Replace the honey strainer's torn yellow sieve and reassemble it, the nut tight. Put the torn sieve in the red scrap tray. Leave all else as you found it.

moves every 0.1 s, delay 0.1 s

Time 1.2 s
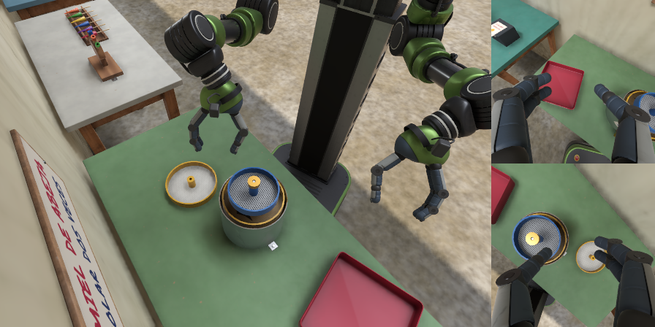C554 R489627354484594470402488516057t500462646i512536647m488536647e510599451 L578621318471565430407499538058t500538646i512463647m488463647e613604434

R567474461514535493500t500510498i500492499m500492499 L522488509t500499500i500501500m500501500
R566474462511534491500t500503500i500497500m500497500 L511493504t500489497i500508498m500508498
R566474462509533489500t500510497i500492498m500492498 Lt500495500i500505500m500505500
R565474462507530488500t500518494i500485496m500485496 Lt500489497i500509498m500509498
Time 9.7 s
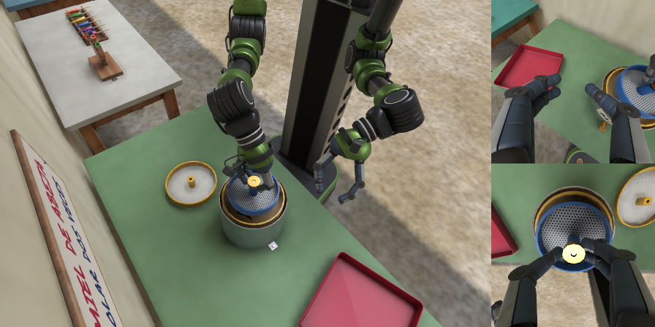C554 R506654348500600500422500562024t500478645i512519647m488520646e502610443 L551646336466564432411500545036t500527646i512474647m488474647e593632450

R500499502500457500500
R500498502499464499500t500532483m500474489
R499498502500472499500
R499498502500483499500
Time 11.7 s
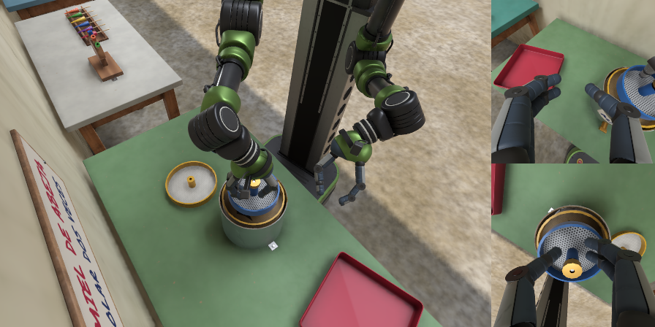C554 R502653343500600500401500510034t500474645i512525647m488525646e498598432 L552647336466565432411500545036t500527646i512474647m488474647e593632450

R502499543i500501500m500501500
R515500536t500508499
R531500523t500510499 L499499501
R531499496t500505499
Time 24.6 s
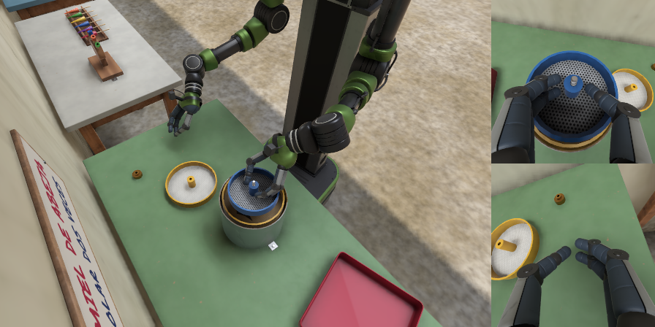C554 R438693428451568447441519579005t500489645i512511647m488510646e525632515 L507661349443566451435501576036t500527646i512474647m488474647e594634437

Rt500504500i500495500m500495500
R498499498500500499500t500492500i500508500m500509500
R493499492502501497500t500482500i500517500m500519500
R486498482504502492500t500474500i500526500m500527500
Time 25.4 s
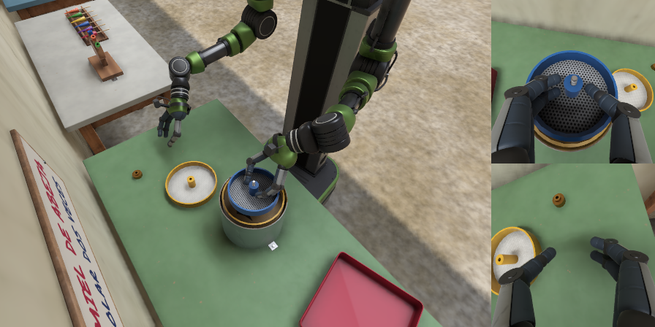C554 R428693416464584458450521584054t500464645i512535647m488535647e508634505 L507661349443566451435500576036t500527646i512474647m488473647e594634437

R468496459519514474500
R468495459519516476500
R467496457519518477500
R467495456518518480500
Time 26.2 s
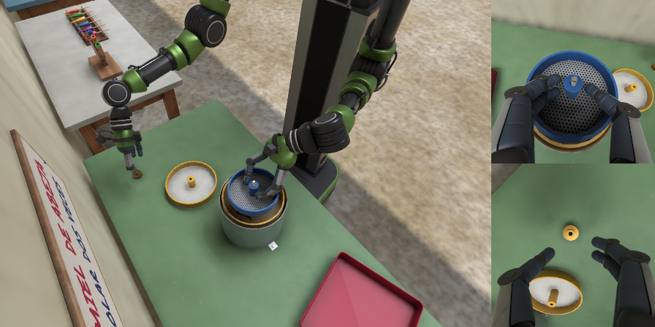C554 R409692391499600499486501599055t500463645i512536647m488536647e468615467 L507661349443566451435501576036t500527646i512474647m488473647e594634437

Lm500500499
hold
hold
R500499500 Lm500500501
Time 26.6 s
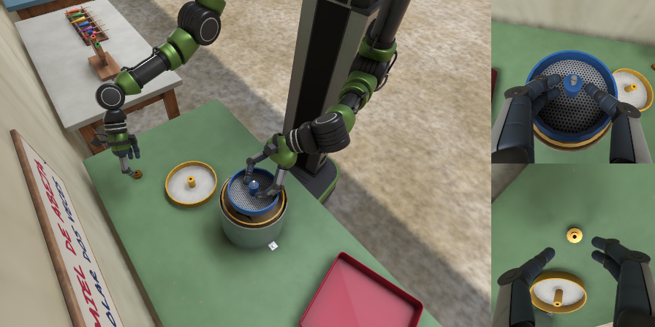C554 R408692390500600500487500599055t500463645i512536647m488536647e466613465 L507661349443566451435500576036t500527646i512474647m488473646e594634437

Lm500500501
hold
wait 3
R501499501500501500500
R502499500
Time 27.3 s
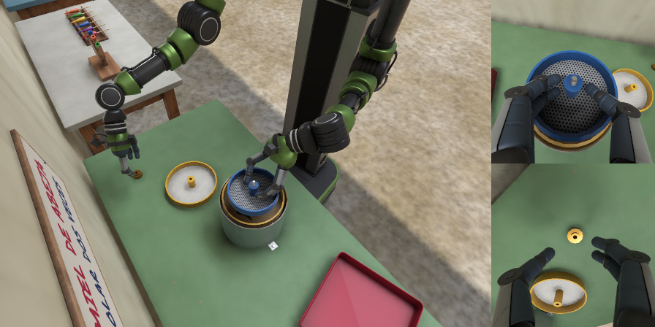C554 R408692390500600500487500599055t500463645i512536647m488536647e466613465 L507661349443566451435500576036t500527646i512474647m488473647e594634437

hold
hold
hold
R498504502500504500500t500502500i500497500m500498500
R496509503500508500500t500505500i500495500m500495500
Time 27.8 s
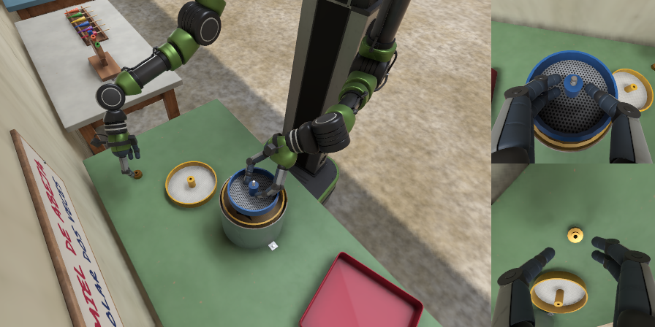C554 R408692389500600500488500599055t500463645i512536647m488536647e466613465 L507661349443566451435501576036t500527646i512474647m488474647e594634437

R495514504500514500500
R496517503501518500500m500497500
R497518503501521500500m500498500
R498518502501521501500t500505499i500496499m500496499
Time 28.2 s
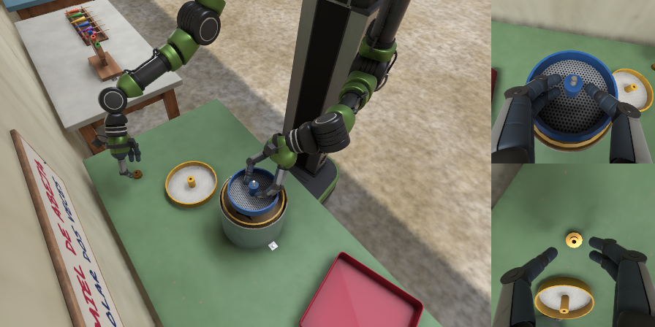C554 R407697390501600501504499600047t500468645i512531647m488532647e466613464 L507661349443566451435501576036t500527646i512474647m488473647e594634437

R499517502501521501500t500501500i500499500m500499500
R500517501501520501500t500499500
R500514500501517500500t500498501
R501512500500512500500i500501500
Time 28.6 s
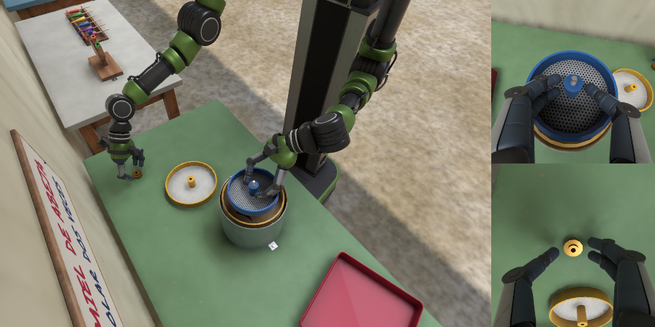C554 R406703391501600502528498596044t500469645i512530647m488530646e466612463 L507661349443566451435501576036t500527646i512474647m488474647e594634437

R501509501500509500500
R501508502500506500500
R500505501501504500500
R501506502501503500500
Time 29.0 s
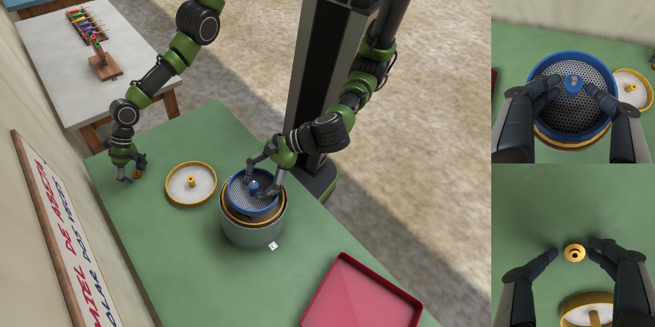C554 R406706390501600502538498593044t500470645i512531647m488530647e466611461 L507661349443566451435500576036t500527646i512474647m488474647e594634437

hold
Rt500497501
R501505504t500496501
Rt500495501
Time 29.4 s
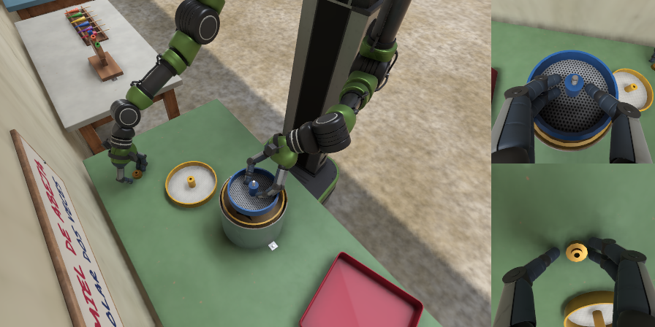C554 R406706390501600501540498592042t500471645i512531646m488530646e465610460 L507661349443566451435500576036t500527646i512474647m488473647e594634437

hold
Rt500494501
R500503505t500502501i500495500m500495500
R499501506t500503501
R499499506501499500500
Rt500504500i500495500m500495500
Rt500505500i500496500m500495500
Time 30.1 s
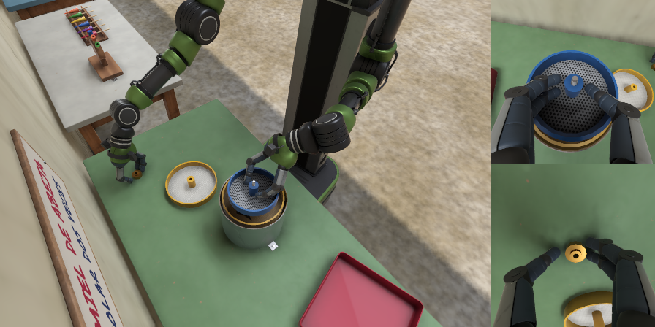C554 R405706390501600502539498592037t500472645i512526646m488526646e466611462 L507661349443566451435500576036t500527646i512474647m488473647e594634437

R501500503501499499500i500496500m500495500
Rt500504500i500496500m500495500
R501500502501498500500t500504500i500496500m500495500
Rt500499500i500496500m500501500
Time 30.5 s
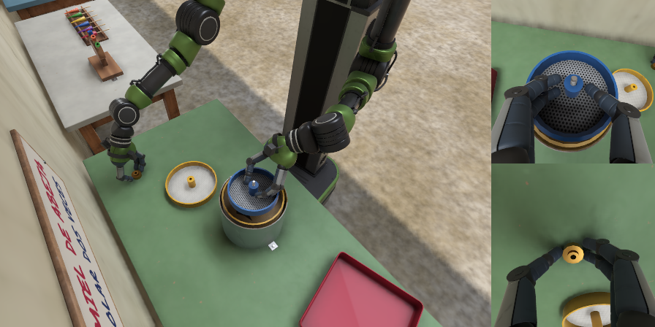C554 R405706391501600502538498592029t500476645i512521646m488522647e466611461 L507661349443566451435500576036t500527646i512474647m488473647e594634437

Rt500499500i500496500m500501500
Ri500496500
Ri500496500
Ri500496500
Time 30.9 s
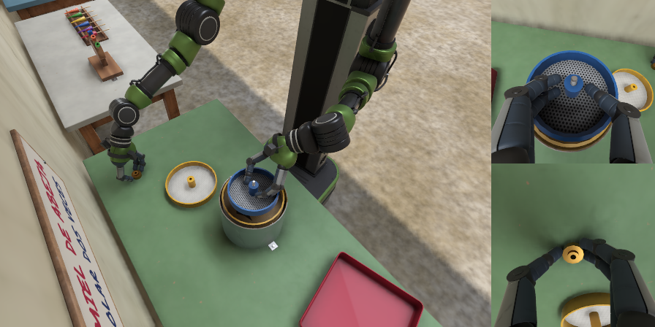C554 R405706391500600502537498593027t500475645i512517646m488522647e466611462 L507661349443566451435500576036t500527646i512474647m488473647e594634437

Ri500496500
Ri500496500
Ri500495500
R502500502500499500500i500495500
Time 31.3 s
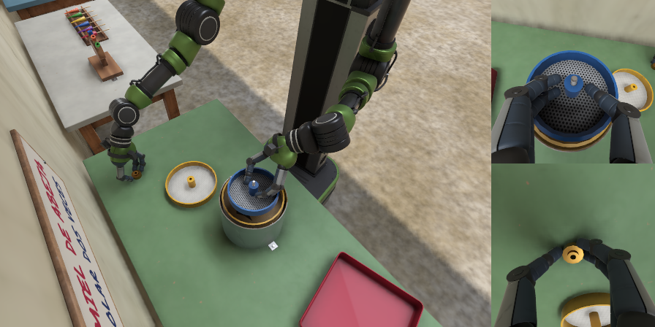C554 R405706391500600502537498593025t500475645i512513647m488522647e466611462 L507661349443566451435500576036t500527646i512474647m488474647e594634437

R507496503500496500500t500503499i500498499m500496499
R515492507500493501500t500509498i500495498m500492498
R528488512500486502500t500513496i500493496m500490497
R540485518499479504500t500510497i500494497m500493498
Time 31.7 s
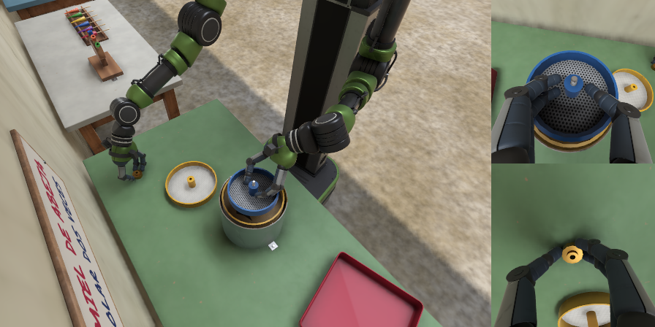C554 R408705392500600503533498594022t500477645i512511647m488520647e471617466 L507661349443566451435501576036t500527646i512474647m488473647e594634437

R547485522497472506500t500510497i500493497m500491497
R549486523495469508500t500511497i500492497m500490497
R548488522493468509500t500512496i500491496m500489496
R546490521492468510500t500513496i500490496
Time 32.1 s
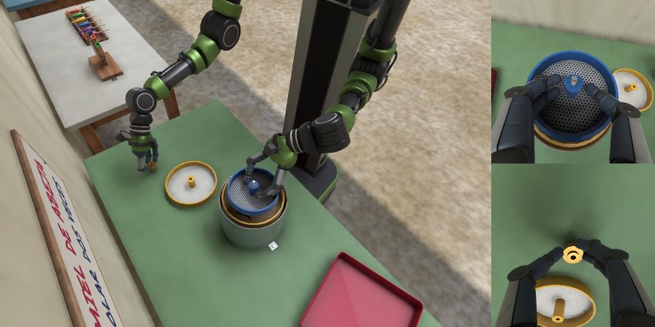C554 R422700399492600498503502600021t500478645i512511646m488520646e487628482 L507661349443566451435500576036t500527646i512474647m488473647e594634437

R544492520490469511500
R542493520488470511500
R541494520486471512500
R540495520485473514500
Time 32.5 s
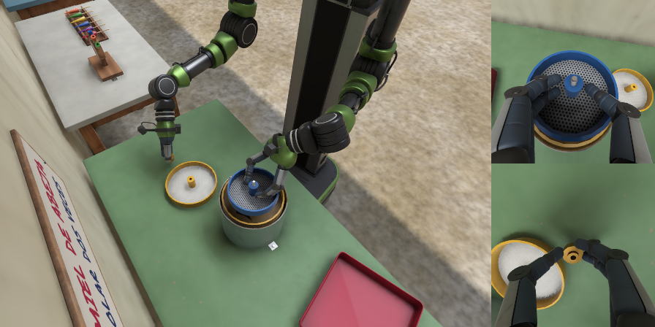C554 R437697405483597482467512594021t500478645i512511646m488520646e500633496 L507661349443566451435500576036t500527646i512474647m488473647e594634437

R539495519483474515500
R539496519482476516500
R539495519481478517500
R540496520479480519500
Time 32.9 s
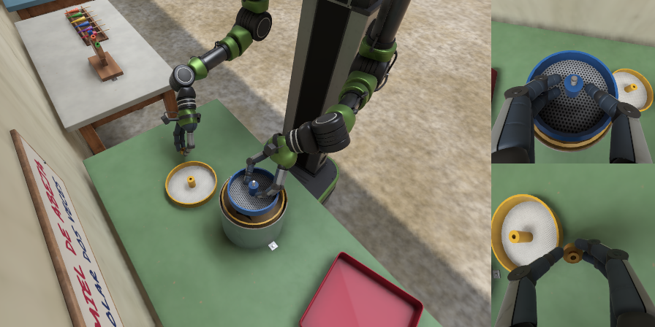C554 R450696411476587458438520576021t500478645i512511646m488520646e513634510 L507661349443566451435500576036t500527646i512474647m488473647e594634437

R541496520478482520500
R542496521477483521500
R543496521477486522500
R545497521477488523500
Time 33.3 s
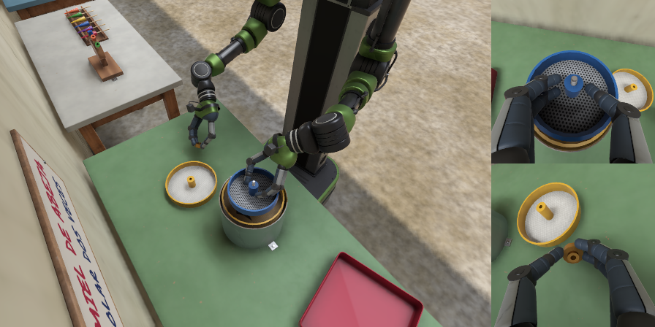C554 R463694417470567432419520556021t500478645i512511646m488520646e526631522 L507661349443566451435500576036t500527646i512474647m488473647e594634437

R548497522476491524500
R551497524476493524500
R554497525478496524500
R553499525481498522500
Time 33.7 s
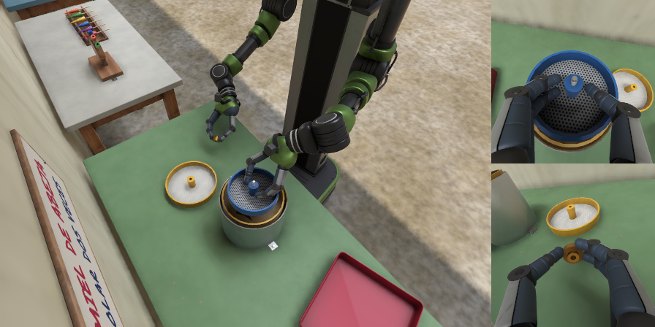C554 R479692424464537414410511543020t500478645i512511646m488520646e534626533 L507661349443566451435500576036t500527646i512474647m488474647e594634437

R542508520486499516500t500510497i500492497m500490497
R527517515491500511500t500509498i500494498m500491498
R513525507t500508498m500492498
R505527502
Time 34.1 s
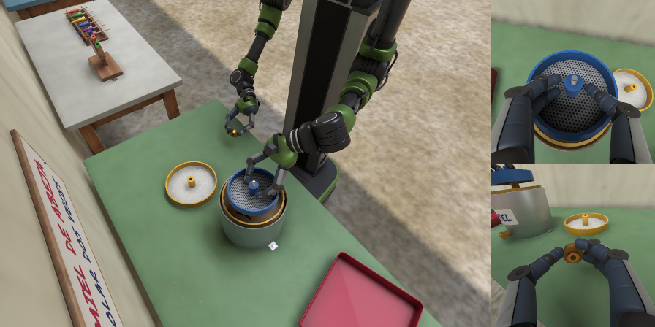C554 R492695430460516410409501541021t500478645i512511646m488520646e528625540 L507661350443566451435500576036t500527646i512474647m488473647e594634437

R502520500
R501511500
hold
hold
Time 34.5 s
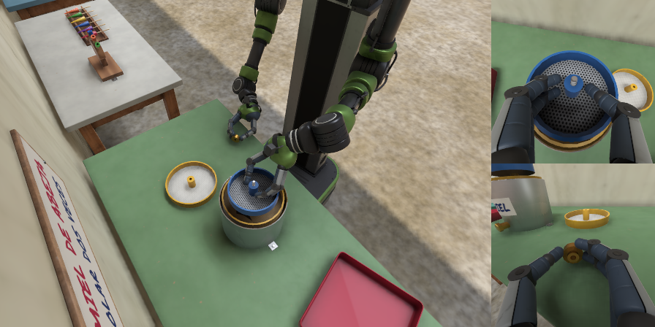C554 R493702430459515410409500541021t500477645i512511646m488520647e525627537 L507661349443566451435500576036t500527646i512474647m488474647e594634437

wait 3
R500500500
hold
hold
R500500500
hold
hold
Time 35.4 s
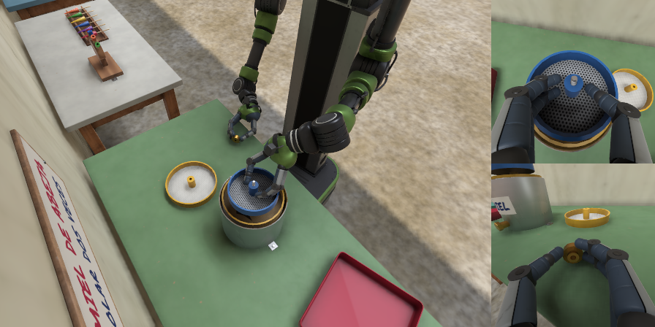C554 R493702430459515410409500541021t500477645i512511646m488520647e525627537 L507661349443566451435500576036t500527646i512474647m488474647e594634437

R500502500
R500505500
R500507500
R501508501
R501506501
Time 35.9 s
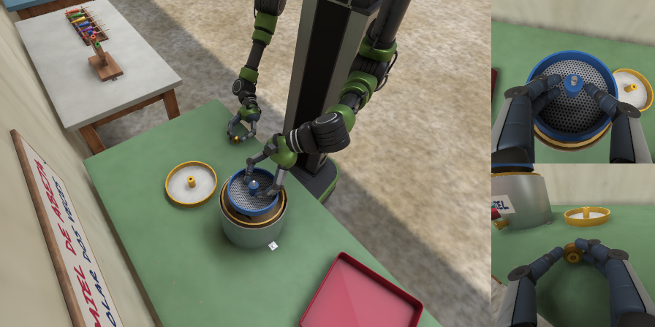C554 R493703430459515410409500541021t500477645i512511646m488520647e524628535 L507661349443566451435500576036t500527646i512474647m488474647e594634437

hold
Rt500509497m500491497
Rt500511496i500492497m500490496
Rt500512496i500491497m500489496
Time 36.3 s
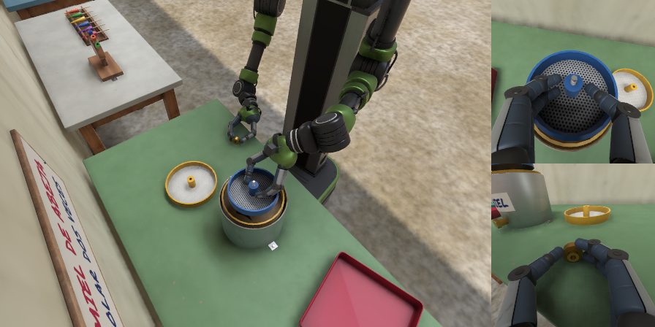C554 R493704430459515410409500541021t500478645i512511646m488520647e524628535 L507661350443566451435500576036t500527646i512474647m488474647e594634437

Rt500513496m500488496
R500502500t500506498i500495498m500494498
R500502500501500499500t500499500i500499500m500500501
R500503499502499499500t500498500i500502500m500502500
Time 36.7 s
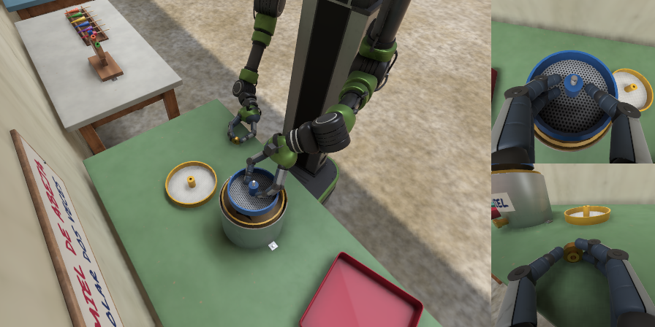C554 R493704430459515410409500541022t500477645i512511646m488521647e524628534 L507661350443566451435500576036t500527646i512474647m488474647e594634437

Rt500497500i500503500m500503500
Rt500497500i500504500m500504500
Rt500492500i500513500m500507500
R500498500500499500500t500486501i500526500m500513500
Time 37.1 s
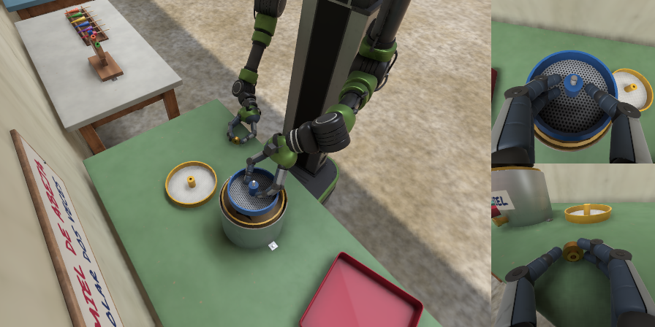C554 R493705430460516410408500540031t500473645i512517646m488525647e524628534 L507661349443566451435500576036t500527646i512474647m488474647e594634437

R500493500t500490501i500526500
R500485501i500514500m500510500
R500477501t500499500i500503500m500504500
R500471500500500499500i500497500m500501500
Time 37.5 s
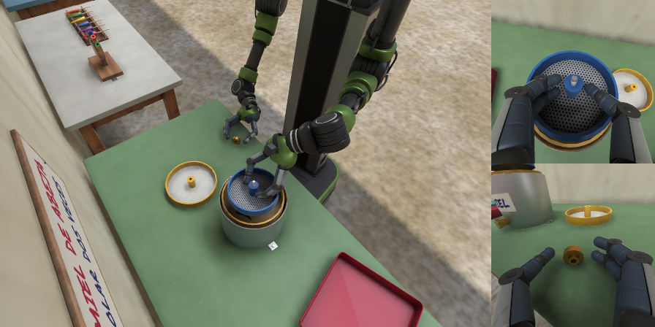C554 R493701430461516409408500539057t500463646i512539646m488537647e527627536 L507661349443566451435500576036t500527646i512474647m488474647e594634437

R499470498500499498500
R499475494501495494500
R497484489504489488500
R495492485508485483500
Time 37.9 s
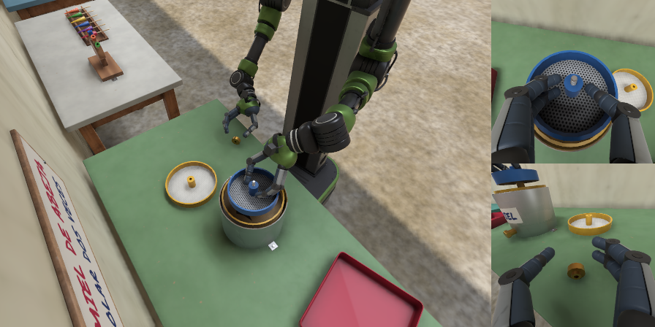C554 R493693428466520408407505535056t500463646i512536646m488536647e532625538 L507661350443566451435500576036t500527646i512474647m488474647e594634437

R494497483513482480500
R494499484518481480500
R494499485523482481500
R494498486527485483500
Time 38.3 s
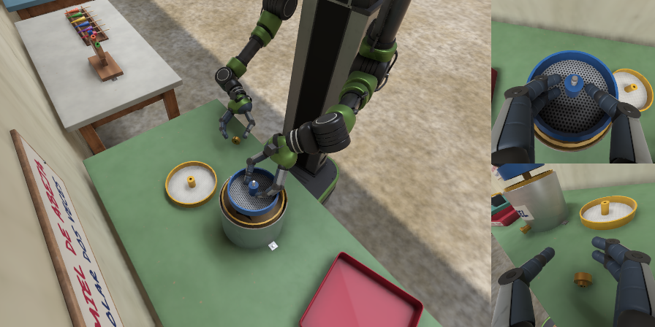C554 R491692422493541409404522518056t500463646i512536646m488536647e532629527 L507661349443566451435500576036t500527646i512474647m488474647e594634437

R494497486530488486500
R496497490532492489500
R498497496533495491500
R501497503534499494500
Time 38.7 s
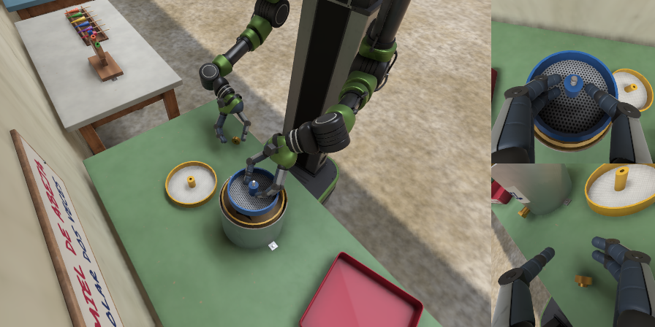C554 R490692419510570429406530516056t500463646i512536646m488536647e524631521 L507661349443566451435501576036t500527646i512474647m488474647e594634437

R502497507534502496500
R503497509534506498500
R503498510534510500500
R504498511533513501500
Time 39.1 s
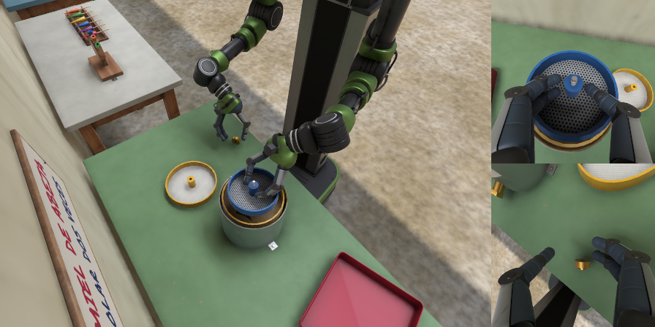C554 R491692422510592461408523532056t500463646i512536646m488536647e518633519 L507661349443566451435501576036t500527646i512474647m488474647e594634437

R505498511531516503500
R505498511527516503500
R504499511522516504500
R503499509516512503500
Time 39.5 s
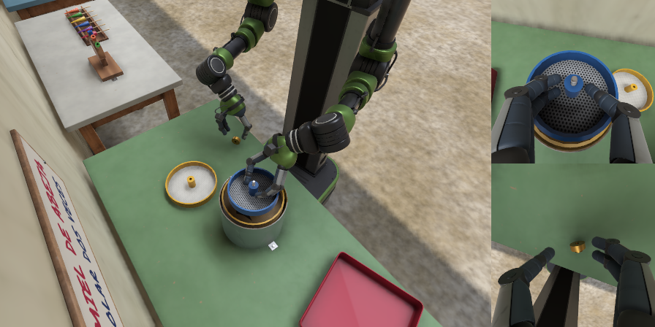C554 R492692426503600492415506552056t500463646i512536646m488536647e515633517 L507661349443566451435501576036t500527646i512474647m488474647e594634437

R502499507510508502500
hold
hold
R501500501
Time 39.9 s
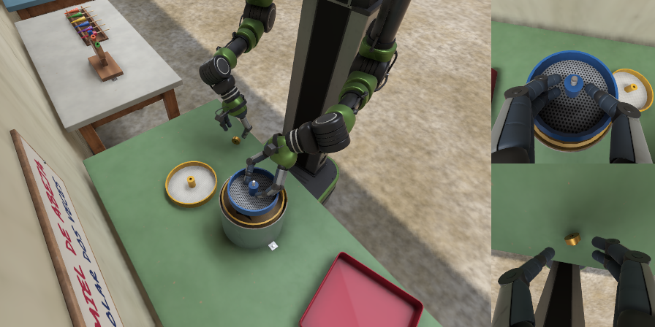C554 R492692428500600501419500559056t500463646i512536646m488536647e514633516 L507661349443566451435500576036t500527646i512474647m488474647e594634437

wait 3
R494501501
R487503500 Lm500499500
R483506499
R484508499
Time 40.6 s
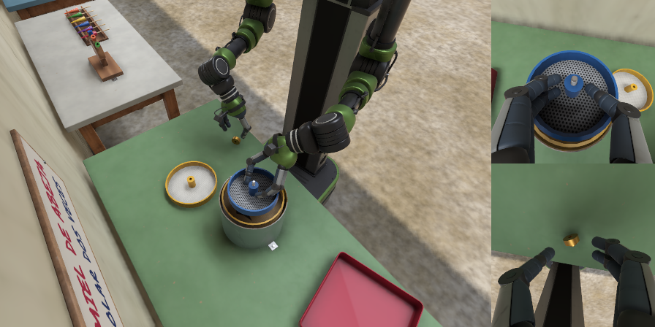C554 R490693428501600501419500558056t500463646i512536646m488536647e514633515 L507661349443566451435500576036t500527646i512474647m488474647e594634437

R487509499 Lm500499500
R489509500
R491510501
R493512502
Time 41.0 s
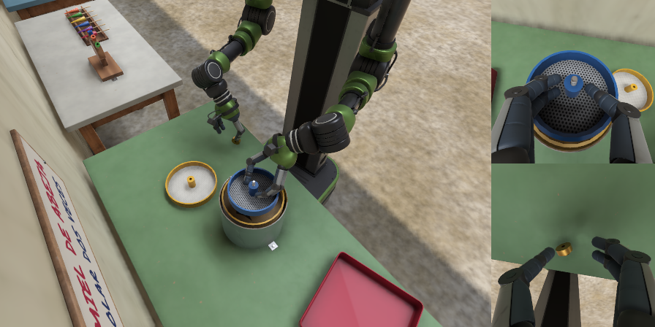C554 R485696427501600501419500558056t500463646i512536646m488536647e513634512 L507661349443566451435500576036t500527646i512474647m488473647e594634437

R495513502
R497513504
R499510506 Lm500500499
R502507509
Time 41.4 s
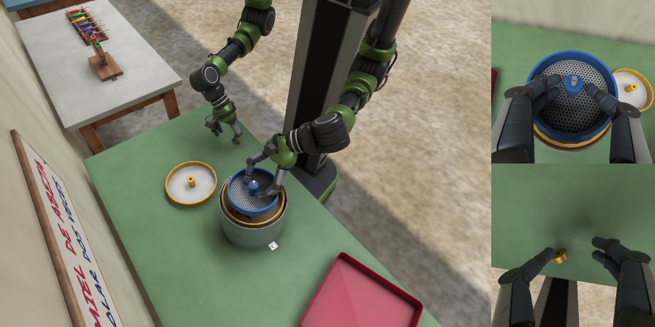C554 R483700428501600501419500558056t500463646i512536646m488536647e513634512 L507661349443566451435500576037t500527646i512474647m488473647e594634437

R504503512
R505501514 Lm500500501
R505500515
R505499515
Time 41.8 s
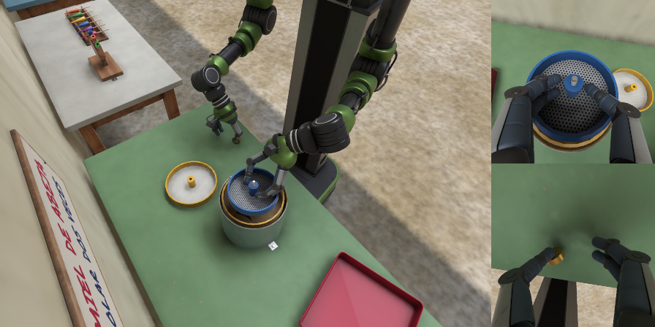C554 R484702432501600501419500559056t500463646i512536646m488536647e515633515 L507661349443566451435500576037t500527646i512474647m488473646e594634437

R505499514
R505499513
R506495509 Lm500501500
R507490505
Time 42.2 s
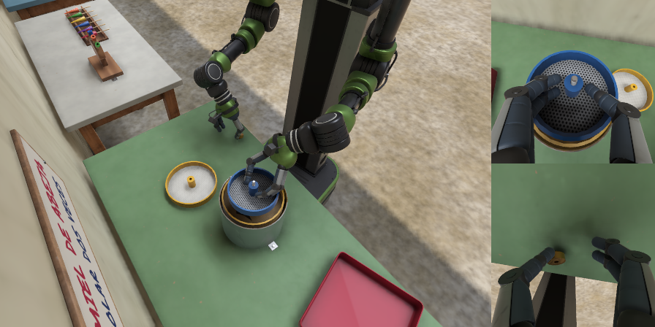C554 R486701436501600500419500558056t500463646i512536646m488536647e517633519 L507661349443566451435500576036t500527646i512474647m488473647e594634437

R512483499
R517480495
R520480492
R519482491
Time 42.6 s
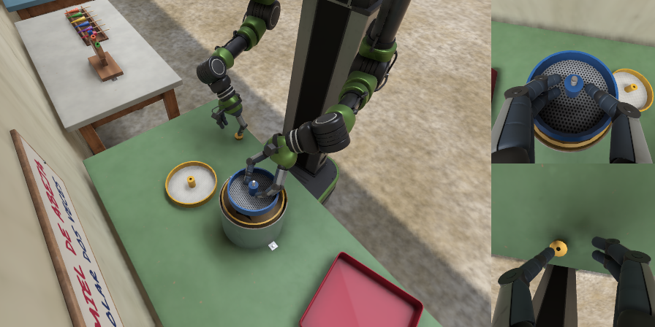C554 R490696436500600501419500558056t500463646i512536646m488536647e517632521 L507661349443566451435501576036t500527646i512474647m488474647e594634437

R514487493
R508491496
hold
R501497500
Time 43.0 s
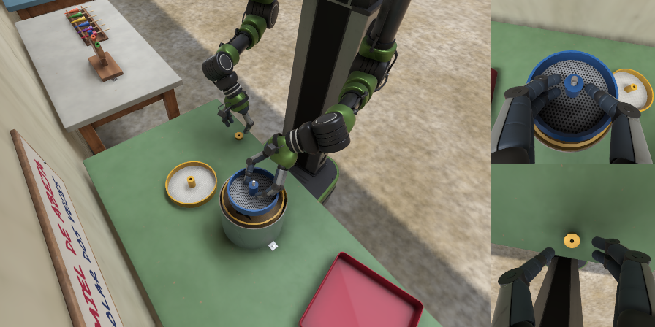C554 R494692433500600501419500559056t500463646i512536646m488536647e516632521 L507661349443566451435501576036t500527646i512474647m488474647e594634437

hold
R501499501
hold
hold
Lm500500499
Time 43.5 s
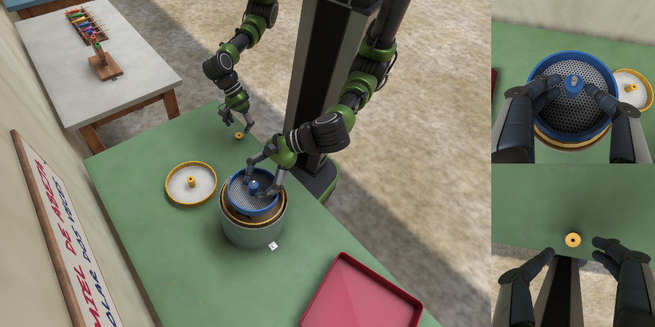C554 R494692433501600501419500558056t500463646i512536646m488536647e516632521 L507661349443566451435501576036t500527646i512474647m488474647e594634437

R501501501t500504500i500496500m500496500
R502507501t500505500i500495500m500495500
R503516502t500505500i500495500m500495500
R503526502t500502500i500499500m500499500 Lm500500501
R503532502t500506498i500495499m500495499
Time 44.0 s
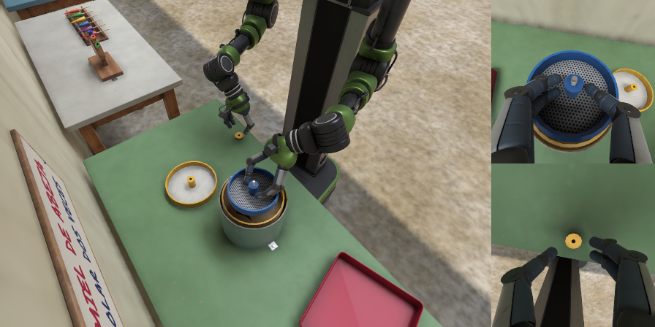C554 R495696434501600501419500558047t500468646i512532647m488532647e516632522 L507661349443566451435500576036t500527646i512474647m488474646e594634437

R502530502499500501500t500503500i500498500m500498500
R501524501t500507498i500494499m500494499
R501515501t500498501i500500501m500500501
R501508501m500501500
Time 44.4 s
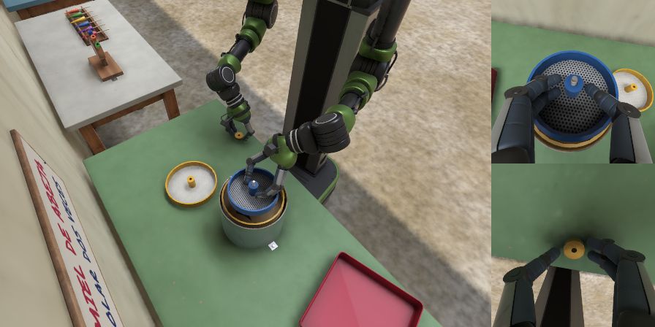C554 R495705434500600500419500558038t500473644i512528646m488528646e516632521 L507661349443566451435500576036t500527646i512474647m488474647e594634437

Rm500502500 Lm500499500
Ri500501500
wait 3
R499500500t500505500i500495500m500496500
Rm500495500
